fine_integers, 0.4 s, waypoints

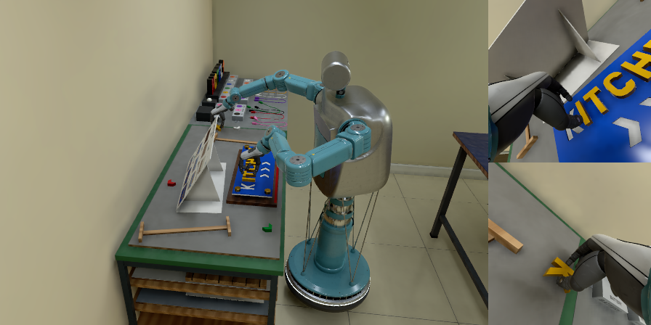R 593 -577 855, 0 0 -100, 95 -30 0, 17, tips 15 23 124, 15 68 126, 6 43 74. L 475 75 927, 0 0 -100, -98 20 0, 23, tips 15 -21 124, 15 -74 125, 7 -43 74. Base. Camera 649 1515 1820, -9 -86 -50, -100 9 2
59306,-57727,85465,25335,18528,-27,1717,1542,2345,12448,1520,6800,12591,635,4325,7429,47484,7539,92710,19812,-24351,43,2286,1515,-2095,12420,1493,-7416,12531,667,-4346,7439,0,0,0

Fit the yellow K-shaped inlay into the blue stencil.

59332,-57738,85062,25322,18524,-21,0,1544,2810,12361,1614,5953,12414,631,4328,7461,47527,7560,93246,19798,-24353,22,2265,1531,-2055,12420,1495,-7303,12532,663,-4345,7449,-7,-14,2
